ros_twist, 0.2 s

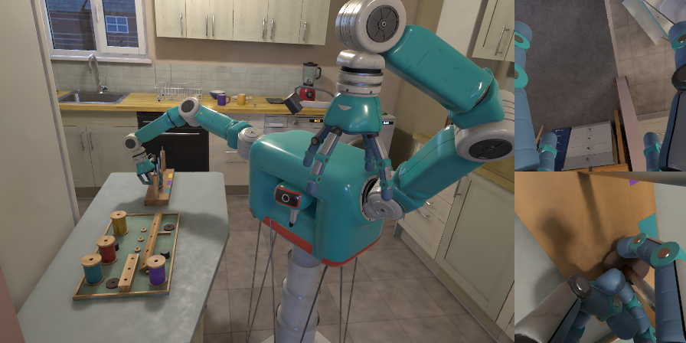R 268 -670 46, -23 29 -93, 16 95 26, 0, tips 0 24 81, 28 0 124, 0 27 124, 13 0 98. L 374 339 504, 0 0 -100, 0 -100 0, 126, tips 0 73 123, 73 0 123, 0 -73 123, -73 0 123. Base. Camera 783 601 703, -61 -69 -39, -76 64 5

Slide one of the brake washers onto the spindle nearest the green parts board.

right_twist: {linear: {x: 0.000, y: 0.000, z: 0.000}, angular: {x: 0.00, y: 0.00, z: 0.00}}
right_gripper: {position: 0.000}
right_thumb: {thumb_x: 0.000, thumb_y: 0.003, thumb_z: 0.005}
right_index: {index_x: 0.029, index_y: 0.000, index_z: 0.004}
right_middle: {middle_x: 0.000, middle_y: 0.027, middle_z: 0.003}
right_ring: {ring_x: 0.000, ring_y: 0.000, ring_z: 0.000}
left_twist: {linear: {x: 0.000, y: 0.000, z: 0.000}, angular: {x: 0.00, y: 0.00, z: 0.00}}
left_gripper: {position: 0.126}
left_thumb: {thumb_x: 0.000, thumb_y: 0.000, thumb_z: 0.000}
left_index: {index_x: 0.000, index_y: 0.000, index_z: 0.000}
left_middle: {middle_x: 0.000, middle_y: 0.000, middle_z: 0.000}
left_ring: {ring_x: 0.000, ring_y: 0.000, ring_z: 0.000}
cmd_vel: {linear: {x: 0.000, y: 0.000}, angular: {z: 0.00}}
